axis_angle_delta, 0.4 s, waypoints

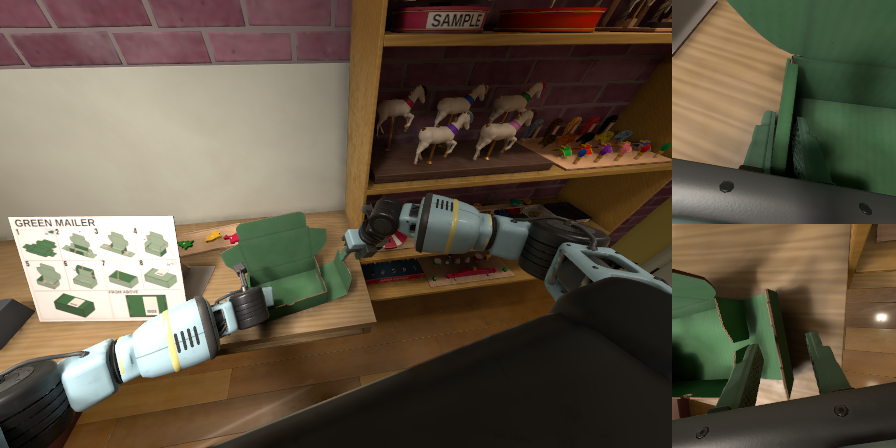R 524 -203 107, 29 28 -91, 6 -96 -28, 43. L 540 106 25, 67 13 -73, 0 -98 -18, 18. Base. Camera 112 -25 633, 71 -23 -66, -30 -95 0

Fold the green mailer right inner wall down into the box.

right position: 0.3 -0.4 -0.4; rotation: 0.99 0.14 0.00 3.0
left position: 0.1 0.0 -1.5; rotation: 0.66 -0.75 -0.05 0.9; gripper: 1.6
base: 0.0 0.0 0.0
